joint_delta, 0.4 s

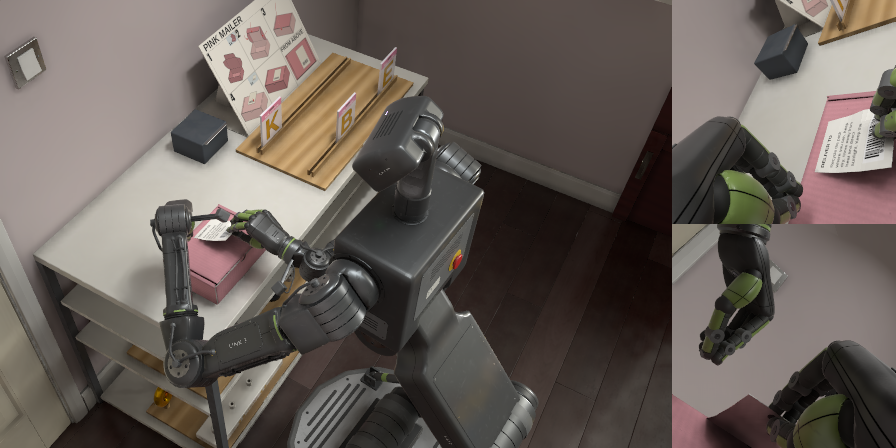R joints 21 16 -72 109 -71 -70 81, 460 25 883, 89 5 -46, 46 6 89, 0, tips 15 40 123, 21 51 125, 4 51 125, -12 47 121, -28 49 110. L joints 46 33 -39 103 56 -74 1, 526 111 901, 7 -7 -100, -72 69 -10, 0, tips 14 -39 124, 21 -49 125, 4 -49 125, -13 -51 122, -27 -53 109. Torso joints 382. Base. Camera -375 861 2221, 36 -56 -75, -82 -58 4

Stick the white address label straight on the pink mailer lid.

R499499499497496499503500t501508497i499494498m500497499r500500501l500500500 L500500500500500501500500t500496499i500499500m500500500r500500500l500500500
